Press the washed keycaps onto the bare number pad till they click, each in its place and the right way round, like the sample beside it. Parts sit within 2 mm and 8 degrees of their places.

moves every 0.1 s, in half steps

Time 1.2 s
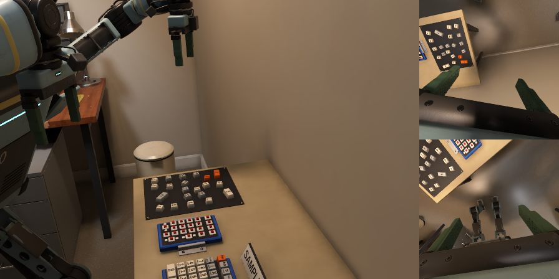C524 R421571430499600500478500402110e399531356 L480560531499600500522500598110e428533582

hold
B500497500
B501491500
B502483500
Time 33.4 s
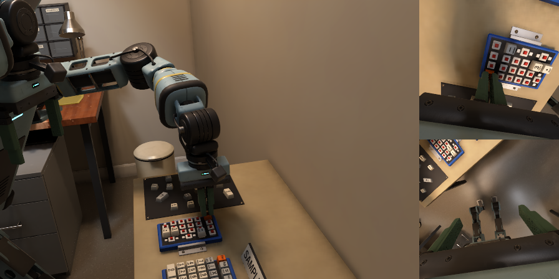C524 R418571410500600500478500402110e398531337 L490631438501600499402501482005e453556504

hold
L500510500
L501490508500502502517
L502484542490508499500e498482564
L503486582480512496500e496484617
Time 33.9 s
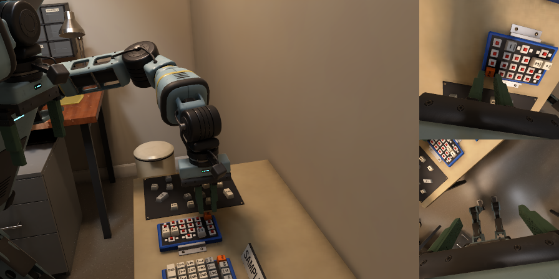C524 R419571409499600500478500402110e398531336 L491629441500600497401500484022e454555509

L503506600484514497500e492496615
L504520590494514501500
L503520552500510500500
L502506518
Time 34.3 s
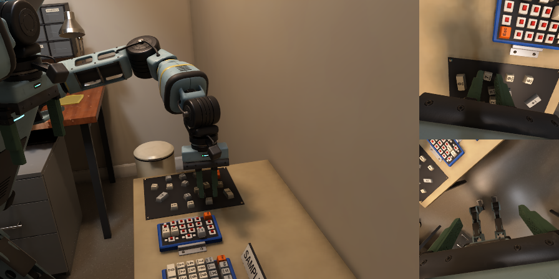C524 R419571410499600500478500402110e398531337 L492632459501599490400500493022e452555528

hold
hold
L502520500
L500536500
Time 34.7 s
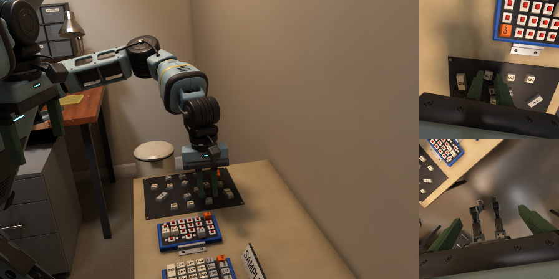C524 R419571410500600500478500402110e398531337 L492633459501600490400501494022e452556528

L498530500
L500510500
hold
L500500500500500500492
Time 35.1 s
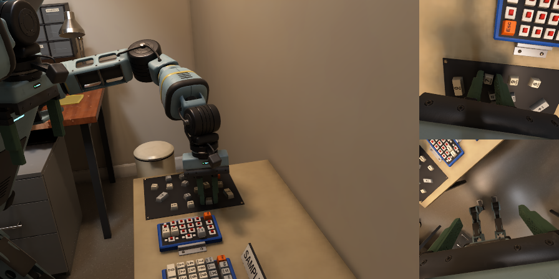C524 R419571410499600500478500402110e398531337 L492637459501600490400501494022e452558528

hold
hold
hold
L500498500500500500497
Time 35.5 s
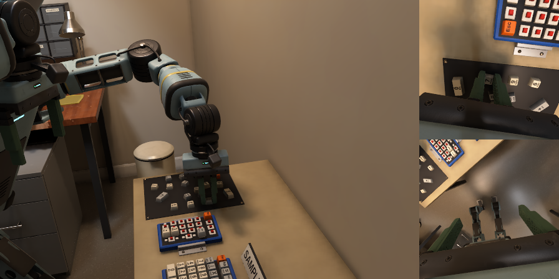C524 R419571410499600500478500402110e398531337 L492637459501600490400501494017e452558528

L500484500
L500470498
L493466485500498500500
L485472467500496502500
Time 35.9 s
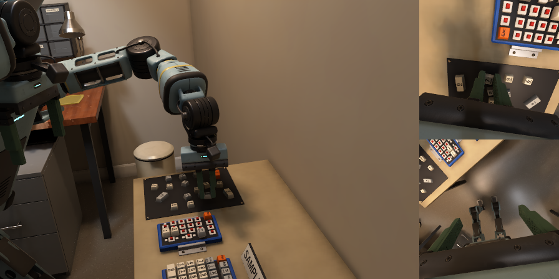C524 R419571410499600500478500402110e398531337 L491631457501600490400500493017e452555527

L473480444500492502500
L468484427500490500500
L463490421500490500500
L468496427500490500500e503490442
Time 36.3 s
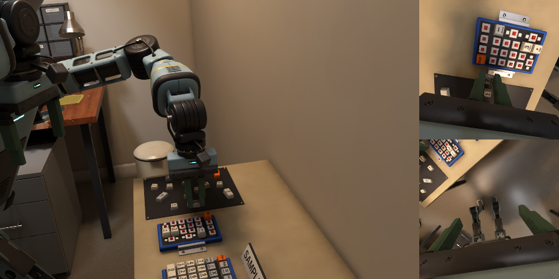C524 R419571410499600500478500402110e398531337 L483628442501600491401500486017e453553518

L475500442500492500500e500488452
L482502459500494500500e499494466
L490502481
hold
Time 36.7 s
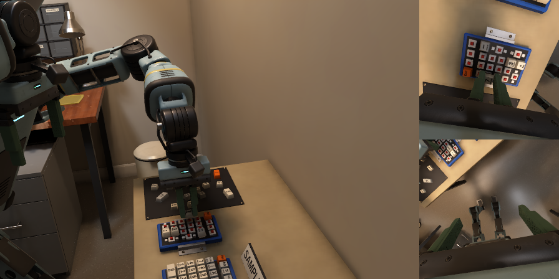C524 R419571410499600500478500402110e398531337 L480629434502600491402500482017e453552510

hold
hold
L500514500
L500524502500498500500
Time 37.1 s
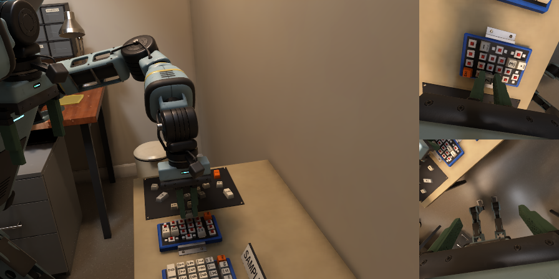C524 R419571410499600500478500402110e398531337 L480630435502600491402500482017e453552510

L500520502
L500508500500500500505
L500502500
hold
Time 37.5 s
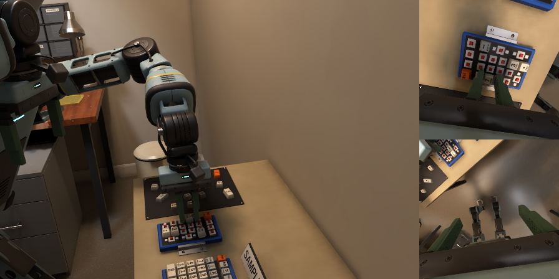C524 R419571410499600500478500402110e398531337 L480632435502600491402500481022e453554509

L500490502
L500484504
L501484506510500501500
L499492506518500502500
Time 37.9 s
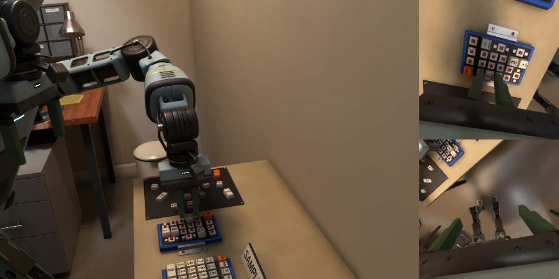C524 R419571410499600500478500402110e398531337 L480629436501600495402500481022e453552509

L498496502514500503500
L500500502
hold
L500502502500500500486
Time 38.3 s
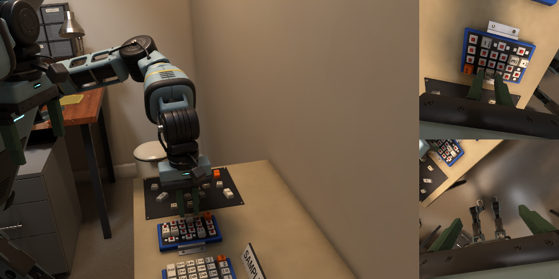C524 R419571410499600500478500402110e398531337 L480629436500600500402500481021e453552506

hold
hold
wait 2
L500508500
L500516500
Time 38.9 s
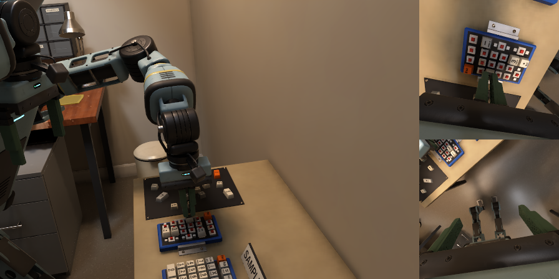C524 R419571410499600500478500402110e398531337 L480630436500600500402500481005e453552506

L500524500
L500530500
L500532500
hold
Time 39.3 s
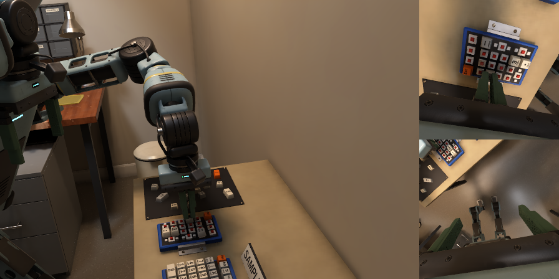C524 R418571410500600500478500402110e398531337 L480631436501600499402501481005e453553506

hold
L500510500
L500490502500498502517
L497484516490490499500
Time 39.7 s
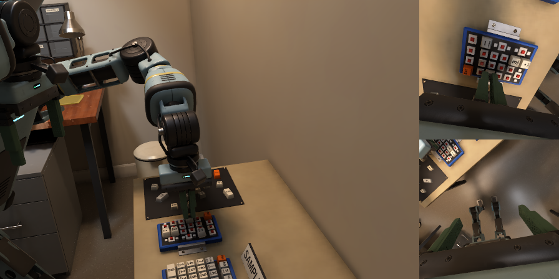C524 R419571410499600500478500402110e398531337 L480630436500600500402500481011e453553506

L495484537481480494500
L494490565486468495500
L493494583494456499500e485474584
L494496591498450500500e481474580
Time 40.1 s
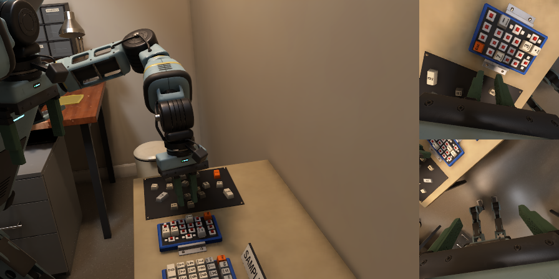C524 R419571410500600500478500402110e397531337 L479628449504600491409500459022e451548523

L492498591500450502500e477480580
L492500593500450502500e475486576
L492502593500450500500e472494575
L494508589500452500500e472510575
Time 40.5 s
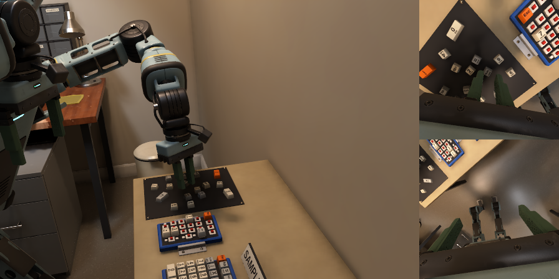C524 R419571410499600500478500402110e398531336 L478628469507599493430500428022e446545540

L493516583500456502500e474524571
L496518565500464502500
L498518542502476500500
L498512520502488500500
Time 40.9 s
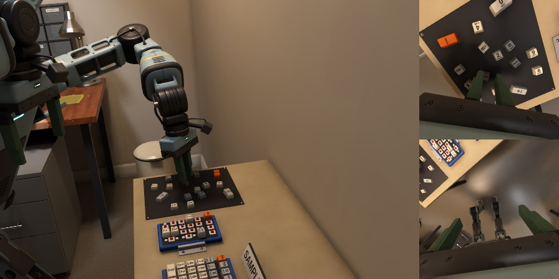C524 R419571410499600500478500402110e398531336 L477631483509599495452500412022e441549552

hold
hold
L500500500
L500504500
L500520500
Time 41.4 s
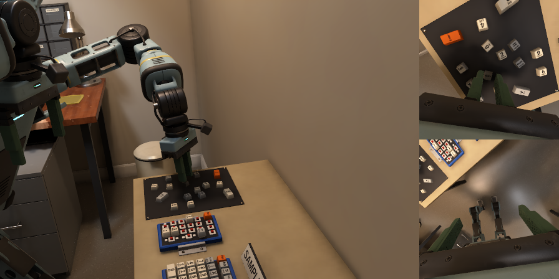C524 R419571410499600500478500402110e398531337 L477632484509600496453500412022e441549552

L500534500
L500528500
hold
hold
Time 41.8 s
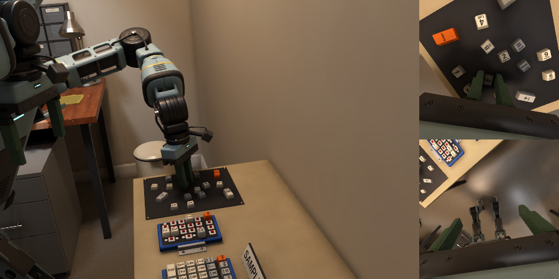C524 R419571410499600500478500402110e398531337 L477637484509600496453500412022e442552552

L498500500500502500492
hold
hold
hold
L500498500500500500497
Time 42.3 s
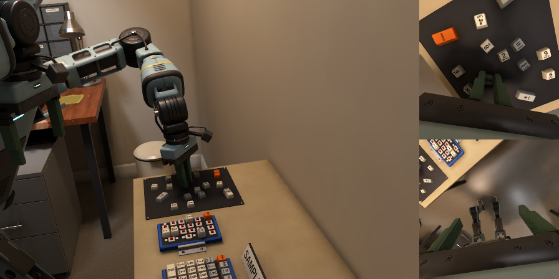C524 R419571410499600500478500402110e398531337 L476637484509600496453500412017e442552552

L500484502
L502468498500498500500
L506466481500494500500
L513472461500488500500
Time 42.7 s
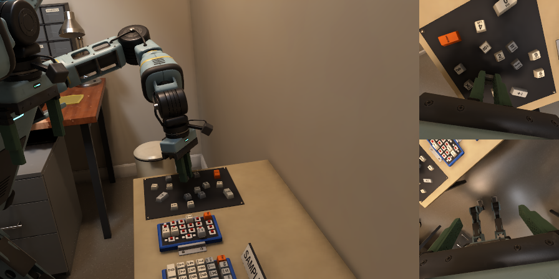C524 R419571410499600500478500402110e398531337 L477632483509600496454500411017e442550551

L520480434500478500500e527482437
L527484415500472500500e535484413
L528488405500470500500e534492405
L530494403500468500500e530498401
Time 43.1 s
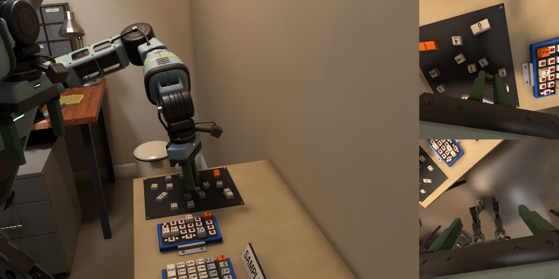C524 R419571410499600500478500402110e398531337 L483628463509600498475500403017e448547535

L530498405500468500500
L530500403500470500500
L530500403500470500500
L530500405500468500500
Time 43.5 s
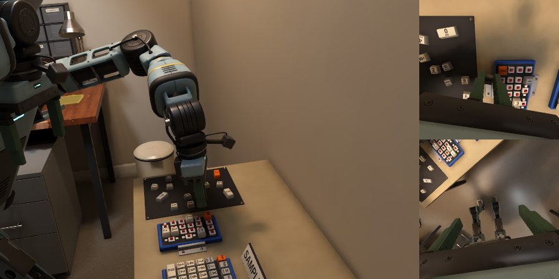C524 R419571410499600500478500402110e398531337 L489628442509600500498500400017e452549512

L528500409500470500500
L527502415500472500500
L522504434500478498500
L514504455498486498500
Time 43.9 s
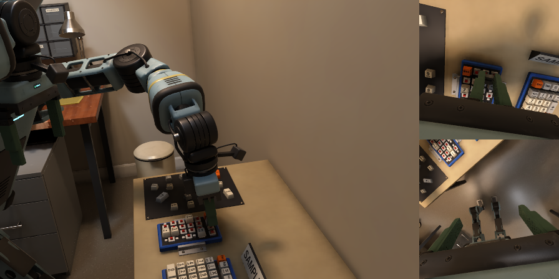C524 R419571410499600500478500402110e398531337 L493628426509600502516500401017e451555492

L508502479
L503500494500498498500
hold
hold
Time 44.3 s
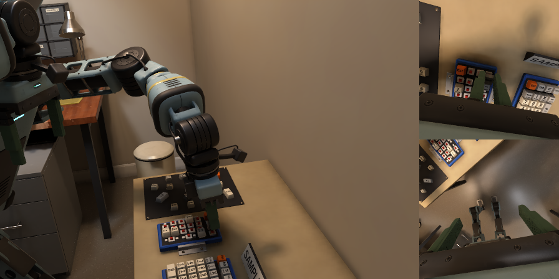C524 R419571410499600500478500402110e398531337 L494628424510600502518500402017e451556488

L500512500
L500522500
L500520500
L500508500500500500505
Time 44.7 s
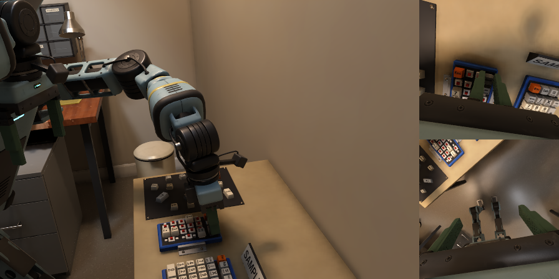C524 R419571410499600500478500402110e398531337 L494632424510600502518500402017e451558488

L500502500
hold
hold
L500498500
L498490500
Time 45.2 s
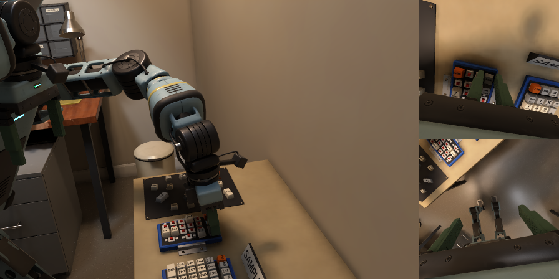C524 R419571410499600500478500402110e398531337 L494632424510600502518500402022e451558488

L496484498500500502500
L494486499497500510500
L494492499496500518500
L496498500497500514500
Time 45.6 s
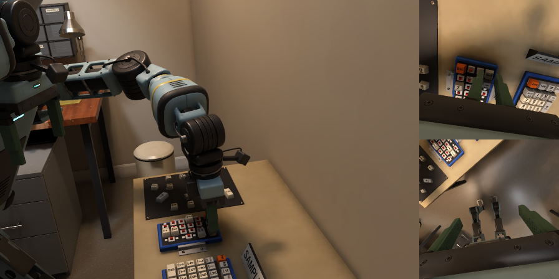C524 R419571410499600500478500402110e398531337 L493629424501600500518499402022e451558488

L498500498
hold
L500500500500500500486
hold
hold
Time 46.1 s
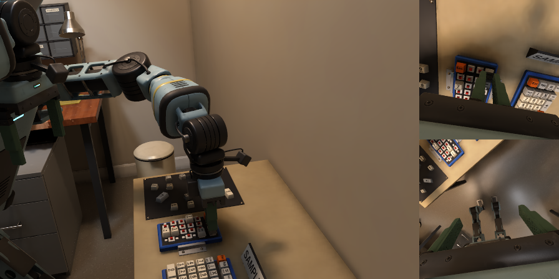C524 R419571410499600500478500402110e398531337 L493629423500600500518500402014e451559488

hold
hold
L500508500
L500516500
L500526500
